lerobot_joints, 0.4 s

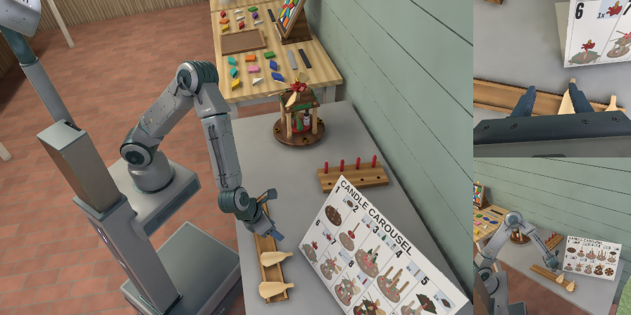R joints 59 41 -43 117 85 50 -133, 124 -510 93, 39 -29 -87, -49 -87 7, 55. Torso joints 485. Base. Camera -387 -927 1027, 51 53 -67, 62 -77 -14
{"j1.pos": 58.7, "j2.pos": 41.5, "j3.pos": -43.2, "j4.pos": 117.2, "j5.pos": 84.8, "j6.pos": 49.7, "j7.pos": -132.6, "grip.pos": 50, "t1.pos": 484.7, "forward.pos": 0.0, "left.pos": 0.0, "turn_left.pos": 0.0}

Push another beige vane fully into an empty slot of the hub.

{"j1.pos": 65.8, "j2.pos": 45.5, "j3.pos": -42.6, "j4.pos": 115.8, "j5.pos": 89.4, "j6.pos": 51.4, "j7.pos": -127.8, "grip.pos": 50, "t1.pos": 484.8, "forward.pos": 0.0, "left.pos": 0.0, "turn_left.pos": 0.0}
